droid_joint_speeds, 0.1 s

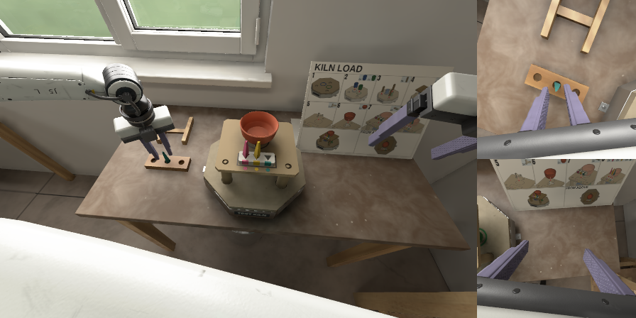R joints 85 60 -64 117 -98 101 59, 465 -277 238, 30 -2 -95, -9 -100 0, 112. L joints 108 62 -123 111 -97 71 87, 444 337 73, 11 9 -99, 62 -79 0, 31. Torso joints 343. Base. Camera 142 16 523, 59 13 -80, 22 -98 0

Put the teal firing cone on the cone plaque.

[0.00, 0.00, 0.00, 0.00, 0.00, 0.00, 0.00, 0.12, -0.05, -0.02, -0.01, -0.03, -0.03, -0.05, 0.01, 0.76, 0.000, 0.000, 0.000, 0.00]
